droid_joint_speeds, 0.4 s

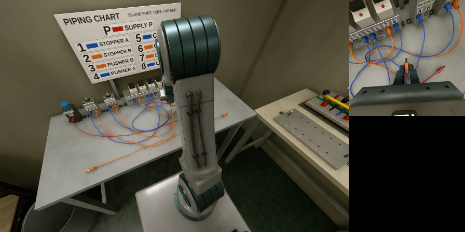R joints -5 16 -17 123 6 17 0, 539 -98 93, 40 -13 -91, -29 -96 1, 13. Torso joints 480. Base. Head -24 49. Camera -6 118 638, 60 -27 -76, -41 -91 0

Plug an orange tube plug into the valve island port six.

[0.42, 0.31, 0.58, -0.42, 0.21, 0.09, -0.71, 1.00, 0.000, 0.000, 0.000, 0.000, 0.00, 0.00]
